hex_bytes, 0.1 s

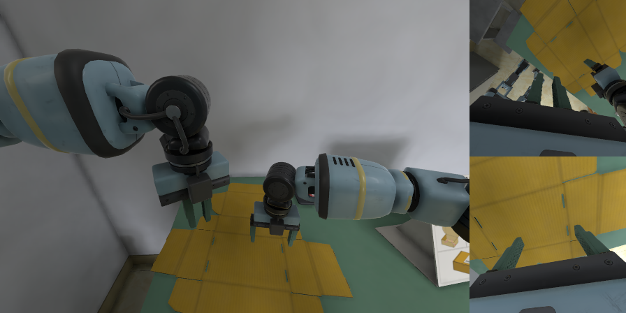R 107 426 293, 1 100 0, 99 -1 -12, 96. L -69 244 213, -1 100 1, 88 0 48, 19. Base. Camera 528, 0 47 88, 100 0 0

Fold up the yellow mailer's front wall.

81E7EB8E08008008002097AF7D29027F37F86D3FFF800800800
